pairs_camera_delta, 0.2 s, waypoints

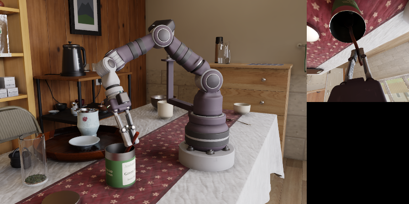R -55 88 653, 34 92 -17, 78 -18 60, 8. Camera 339, 0 -98 -19

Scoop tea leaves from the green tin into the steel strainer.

position x=+3 y=+0 z=-4 rotation rx=+4.5 ry=-0.8 rz=+3.9 grip=-7
